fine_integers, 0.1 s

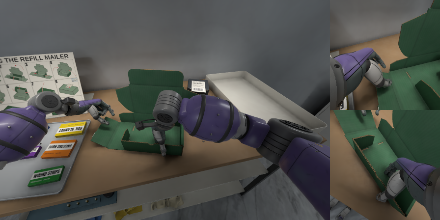R 450 -8 31, -34 -8 -94, 91 23 -35, 69, tips 15 5 124, 21 89 125, 4 89 125, -13 90 121. L 592 214 59, -10 -55 -83, -99 17 1, 25, tips 15 -19 124, 15 -75 125, 6 -44 74, -10 -40 66. Base. Head -4 42. Camera 166 -6 474, 74 -5 -67, -7 -100 0
45037,-813,3105,-17733,-22784,4061,6875,1533,487,12424,2105,8865,12486,378,8858,12504,-1287,8955,12136,59241,21354,5915,17031,-20158,5023,2549,1497,-1866,12430,1544,-7477,12538,626,-4352,7435,-1000,-4028,6609,0,0,0,-698,7335

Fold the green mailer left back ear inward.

44760,-913,1831,-17577,-22555,4576,7855,1526,497,12426,2293,10812,12169,351,8941,12582,-1289,8891,12140,61618,20049,4296,16997,-20262,5100,2585,1485,-1873,12428,1535,-7492,12539,624,-4353,7501,-970,-4028,6639,-10,-24,-6,-693,7334
